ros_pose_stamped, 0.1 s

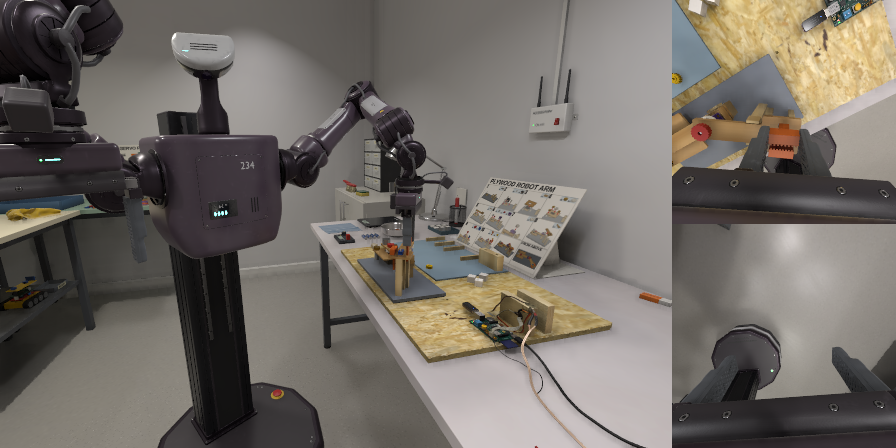R 425 -323 298, 0 0 -100, 0 -100 0, 110. L 378 336 175, 0 0 -100, 43 -90 0, 33. Base. Camera 847 -339 410, -72 66 -23, 68 73 -3
right_pose: {position: {x: 0.4252, y: -0.3234, z: 0.2980}, orientation: {x: -1.000, y: 0.000, z: 0.001, w: 0.000}}
right_gripper: {position: 0.1100}
left_pose: {position: {x: 0.3783, y: 0.3361, z: 0.1751}, orientation: {x: -0.975, y: -0.222, z: -0.001, w: 0.001}}
left_gripper: {position: 0.0329}
base: {forward: 0.0000, left: 0.0000, turn_left: 0.000}

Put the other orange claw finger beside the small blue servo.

right_pose: {position: {x: 0.4251, y: -0.3236, z: 0.2980}, orientation: {x: -1.000, y: 0.000, z: 0.000, w: 0.001}}
left_pose: {position: {x: 0.3781, y: 0.3366, z: 0.1693}, orientation: {x: -0.975, y: -0.222, z: -0.002, w: 0.000}}
left_gripper: {position: 0.0000}
base: {forward: 0.0000, left: -0.0001, turn_left: 0.000}
